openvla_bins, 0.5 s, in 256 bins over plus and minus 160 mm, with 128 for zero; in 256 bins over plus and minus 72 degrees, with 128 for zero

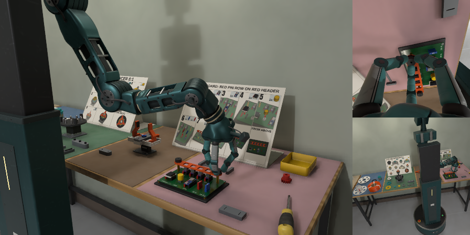R 124 152 842, 1 97 24, -98 6 -16, 16, tips 0 -17 151, 14 8 152, -14 8 151. Base. Camera 414, -2 -97 -24

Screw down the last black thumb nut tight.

128 127 128 129 152 134 30 128 118 133 141 135 136 116 135 135 128 128 128
